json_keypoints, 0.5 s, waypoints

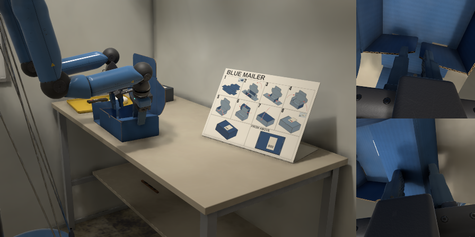R 481 -108 88, 8 41 -91, 2 -91 -41, 40. L 480 123 84, 9 0 -100, -100 -2 -9, 24. Base. Camera -155 -1582 574, 46 84 -29, 87 -49 0
{"right": {"points": [471.3, -157.2, 196.7, 480.4, -80.9, 99.8, 481.8, -135.7, 75.4]}, "left": {"points": [468.7, 122.6, 203.9, 458.2, 122.4, 82.4, 501.8, 123.4, 86.5]}, "base": [0.0, 0.0, 0.000]}

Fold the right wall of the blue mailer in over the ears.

{"right": {"points": [475.7, -112.8, 181.5, 463.2, -73.0, 65.1, 464.2, -132.8, 60.0]}, "left": {"points": [468.0, 123.8, 199.7, 456.5, 123.3, 78.3, 500.5, 124.4, 82.1]}}
